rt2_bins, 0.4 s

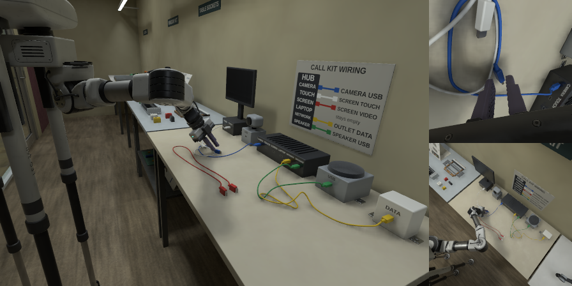R 744 103 37, 58 -6 -81, 71 52 47, 18. Base. Camera 488 -894 425, 23 91 -34, 97 -24 2

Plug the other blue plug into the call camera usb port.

0 128 126 119 128 128 128 214 128 128 128
